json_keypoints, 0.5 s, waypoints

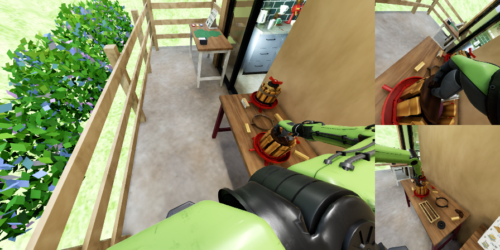R 292 -712 238, -1 -18 -98, 96 -29 5, 11, tips 15 33 124, 24 60 125, 6 60 125, -10 42 56. Base. Head -23 53. Camera 119 -30 882, 56 -24 -80, -39 -92 0
{"arm": {"points": [293.0, -690.3, 356.1, 277.2, -707.5, 237.3, 307.3, -716.6, 238.8], "thumb": [15.2, 33.4, 124.4], "index": [23.6, 59.7, 125.4], "middle": [6.3, 60.2, 125.4], "ring": [-10.0, 42.3, 56.0]}, "base": [0.0, 0.0, 0.000], "head": [-0.400, 0.919]}

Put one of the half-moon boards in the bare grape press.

{"arm": {"points": [285.6, -697.1, 354.5, 277.1, -718.9, 236.3, 296.1, -724.8, 237.7], "thumb": [16.3, 45.7, 121.3], "index": [22.6, 53.4, 123.3], "middle": [5.9, 54.6, 123.2], "ring": [-10.0, 42.4, 55.9]}, "base": [-0.1, 0.0, 0.000], "head": [-0.399, 0.920]}
